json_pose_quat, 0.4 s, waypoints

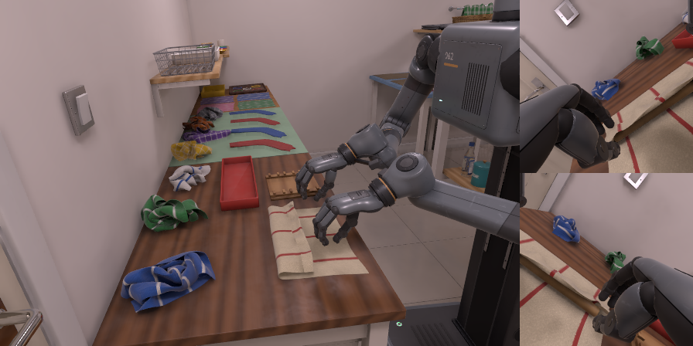R 481 -53 871, 36 2 -93, 93 3 37, 22, tips 17 28 124, 25 66 125, 6 66 125, -14 66 121. L 475 146 871, 37 2 -93, -93 -2 -37, 21, tips 17 -28 124, 25 -65 124, 6 -66 124, -14 -66 121. Base. Camera 632 783 1325, -1 -91 -41, -100 5 -8
{"right": {"position": [0.481, -0.053, 0.871], "rotation": [0.128, 0.683, 0.706, 0.135], "gripper": 0.022, "thumb": [0.017, 0.028, 0.124], "index": [0.025, 0.066, 0.125], "middle": [0.006, 0.066, 0.125], "ring": [-0.014, 0.066, 0.121]}, "left": {"position": [0.475, 0.146, 0.871], "rotation": [0.137, -0.702, 0.687, -0.128], "gripper": 0.021, "thumb": [0.017, -0.028, 0.124], "index": [0.025, -0.065, 0.124], "middle": [0.006, -0.066, 0.124], "ring": [-0.014, -0.066, 0.121]}, "base": [0.000, 0.000, 0.000]}

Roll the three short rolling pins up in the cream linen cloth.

{"right": {"position": [0.457, -0.053, 0.869], "rotation": [0.066, 0.695, 0.713, 0.068], "gripper": 0.021, "index": [0.025, 0.066, 0.124], "middle": [0.006, 0.066, 0.124], "ring": [-0.015, 0.066, 0.121]}, "left": {"position": [0.449, 0.147, 0.870], "rotation": [0.069, -0.712, 0.696, -0.065], "middle": [0.006, -0.067, 0.124], "ring": [-0.014, -0.065, 0.121]}}
